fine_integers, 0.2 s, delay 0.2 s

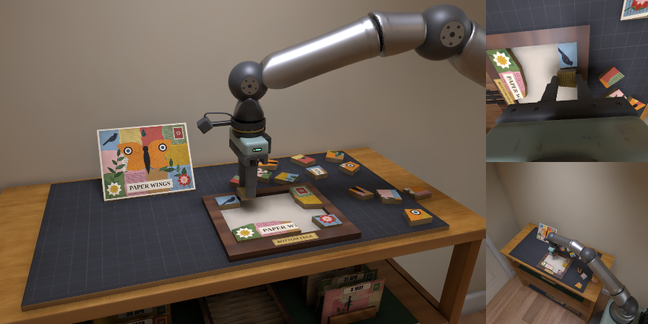R 699 -185 58, 0 0 -100, 1 -100 0, 35. Base. Camera 942 545 449, -28 -87 -40, -95 30 1
69904,-18496,5798,-31380,-99,75,3460,0,0,0

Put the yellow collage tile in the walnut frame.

69991,-18814,4404,-31381,-96,69,3155,2,2,0
